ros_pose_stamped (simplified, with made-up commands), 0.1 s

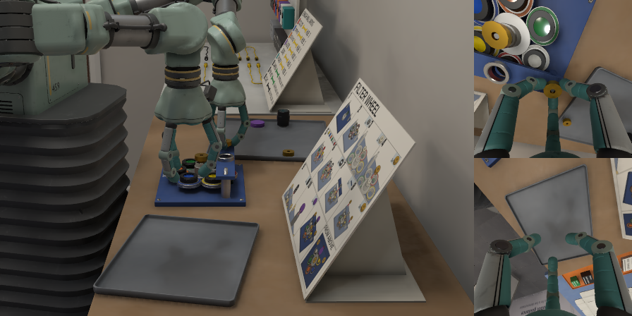R 457 -301 158, 0 0 -100, 69 -73 0, 46, tips 0 -31 146, 27 16 147, -27 15 146. L 446 106 78, 0 0 -100, -86 50 0, 23, tips 0 20 146, 18 -10 146, -16 -9 146. Base. Camera 753 -1381 573, -17 93 -33, 98 19 1
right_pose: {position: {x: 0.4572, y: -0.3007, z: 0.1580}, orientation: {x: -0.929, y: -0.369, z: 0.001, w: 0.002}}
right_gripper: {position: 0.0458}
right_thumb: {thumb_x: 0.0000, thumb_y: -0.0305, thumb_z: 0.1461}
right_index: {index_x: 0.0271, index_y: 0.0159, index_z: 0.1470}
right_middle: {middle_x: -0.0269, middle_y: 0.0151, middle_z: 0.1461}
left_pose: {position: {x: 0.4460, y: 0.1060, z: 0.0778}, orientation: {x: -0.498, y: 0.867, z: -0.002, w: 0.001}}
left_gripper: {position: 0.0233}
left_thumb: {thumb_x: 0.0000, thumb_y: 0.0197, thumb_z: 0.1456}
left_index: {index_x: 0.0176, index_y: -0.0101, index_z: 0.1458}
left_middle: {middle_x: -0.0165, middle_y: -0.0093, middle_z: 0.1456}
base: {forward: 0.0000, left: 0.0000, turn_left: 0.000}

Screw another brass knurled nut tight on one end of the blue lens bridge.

right_pose: {position: {x: 0.4576, y: -0.3010, z: 0.1579}, orientation: {x: -0.929, y: -0.369, z: 0.001, w: 0.002}}
right_thumb: {thumb_x: 0.0000, thumb_y: -0.0299, thumb_z: 0.1461}
right_index: {index_x: 0.0270, index_y: 0.0159, index_z: 0.1470}
right_middle: {middle_x: -0.0265, middle_y: 0.0149, middle_z: 0.1460}
left_pose: {position: {x: 0.4459, y: 0.1048, z: 0.0777}, orientation: {x: -0.526, y: 0.851, z: -0.001, w: 0.000}}
left_gripper: {position: 0.0102}
left_thumb: {thumb_x: 0.0000, thumb_y: 0.0203, thumb_z: 0.1456}
left_index: {index_x: 0.0176, index_y: -0.0106, index_z: 0.1458}
left_middle: {middle_x: -0.0165, middle_y: -0.0098, middle_z: 0.1456}
base: {forward: 0.0002, left: 0.0000, turn_left: 0.000}
